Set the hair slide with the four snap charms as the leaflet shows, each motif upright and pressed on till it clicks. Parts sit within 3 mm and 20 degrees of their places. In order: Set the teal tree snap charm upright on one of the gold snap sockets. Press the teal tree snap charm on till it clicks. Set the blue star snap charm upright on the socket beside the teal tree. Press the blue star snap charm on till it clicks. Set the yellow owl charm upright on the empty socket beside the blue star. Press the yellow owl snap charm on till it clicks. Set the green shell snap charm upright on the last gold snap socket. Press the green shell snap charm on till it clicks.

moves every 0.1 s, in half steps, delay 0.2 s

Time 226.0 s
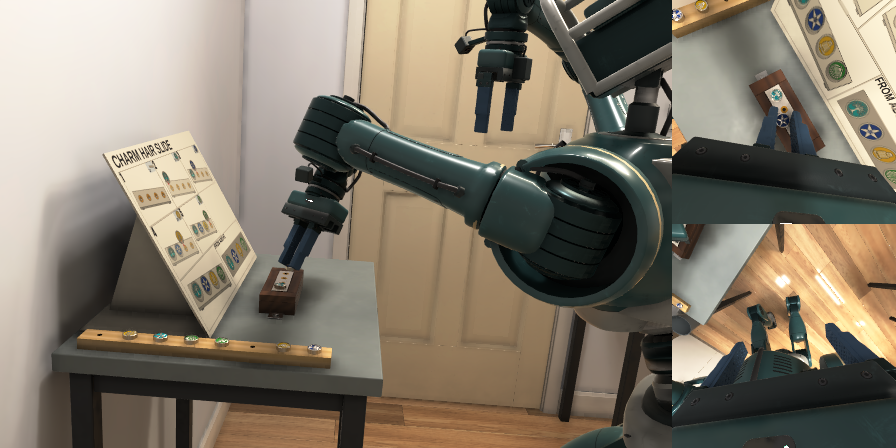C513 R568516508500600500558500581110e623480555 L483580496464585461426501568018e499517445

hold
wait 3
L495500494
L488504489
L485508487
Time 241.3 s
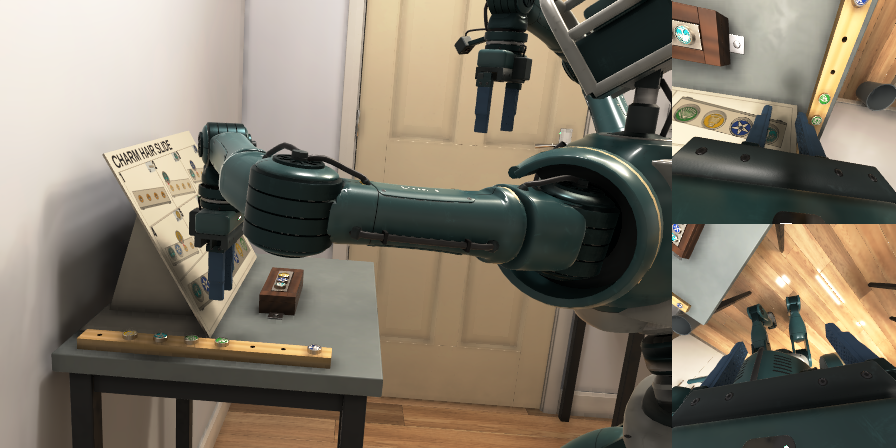C513 R568516508500600500558500581110e623480555 L460580453500600500481500402034e490530387

L480518456499548502500e512502469
L487514473499528502500
L495506489500514500500
L500502497
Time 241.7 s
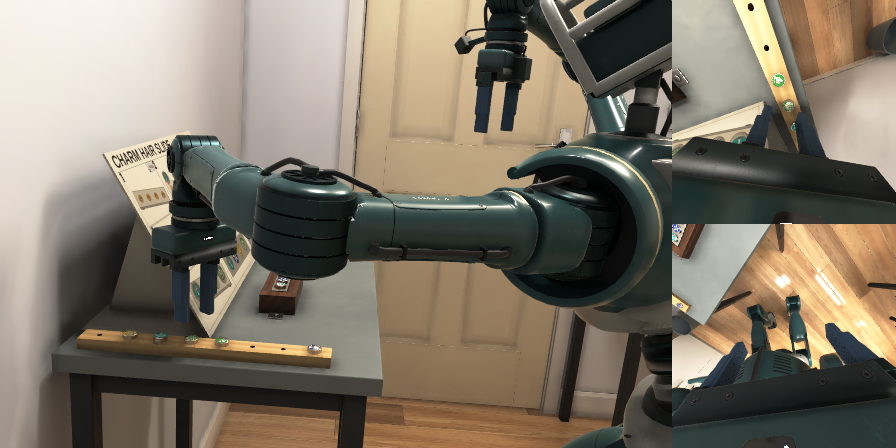C513 R568516508500600500558500581110e623480555 L455584440500600500438500421034e494531377

L500500500
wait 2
L500510500
L500518500500502500500
L500524497500504500500
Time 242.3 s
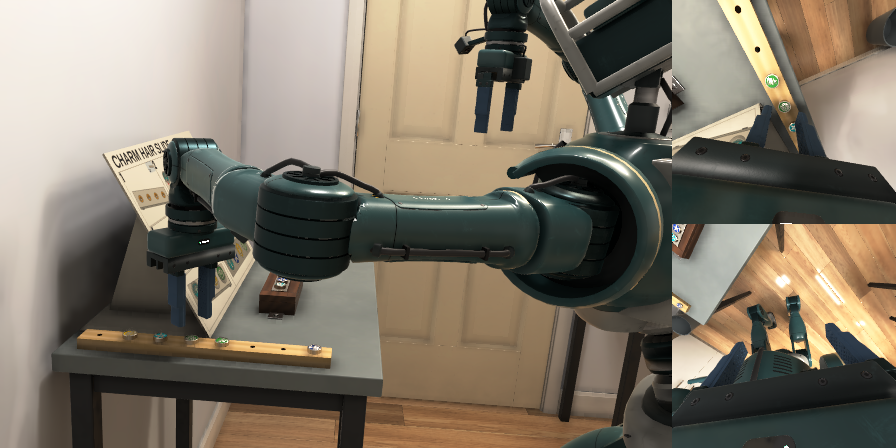C513 R568516508500600500558500581110e623480555 L455584440500600500437500422034e494532377

L500526497500504500500
L500524500
L500518500
L500510500
